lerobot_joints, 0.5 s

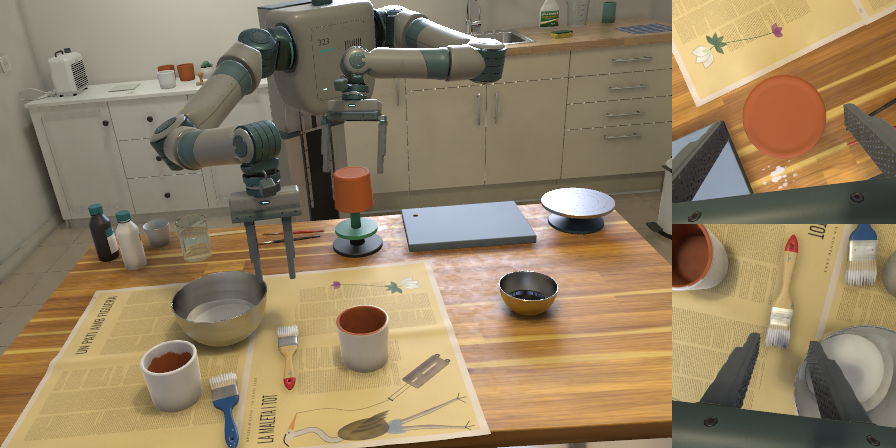R joints 59 55 -45 76 -116 98 39, 666 -560 161, 9 -5 -99, -48 -88 0, 52. L joints 83 -2 -87 117 -115 88 67, 426 -195 215, 23 -29 -93, -78 -63 0, 128. Torso joints 708. Base. Camera 1591 -987 731, -77 48 -43, 56 82 -9
{"right_j1.pos": 58.8, "right_j2.pos": 55.2, "right_j3.pos": -44.6, "right_j4.pos": 76.0, "right_j5.pos": -116.1, "right_j6.pos": 98.3, "right_j7.pos": 38.9, "right_grip.pos": 41, "left_j1.pos": 82.6, "left_j2.pos": -2.2, "left_j3.pos": -86.5, "left_j4.pos": 117.1, "left_j5.pos": -114.9, "left_j6.pos": 88.2, "left_j7.pos": 67.1, "left_grip.pos": 100, "t1.pos": 708.4, "forward.pos": 0.0, "left.pos": 0.0, "turn_left.pos": 0.0}

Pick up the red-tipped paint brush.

{"right_j1.pos": 56.4, "right_j2.pos": 48.8, "right_j3.pos": -47.4, "right_j4.pos": 60.8, "right_j5.pos": -118.1, "right_j6.pos": 90.1, "right_j7.pos": 31.6, "right_grip.pos": 41, "left_j1.pos": 86.8, "left_j2.pos": -7.0, "left_j3.pos": -83.7, "left_j4.pos": 103.8, "left_j5.pos": -97.9, "left_j6.pos": 93.0, "left_j7.pos": 51.6, "left_grip.pos": 100, "t1.pos": 708.4, "forward.pos": -0.1, "left.pos": 0.2, "turn_left.pos": 0.0}
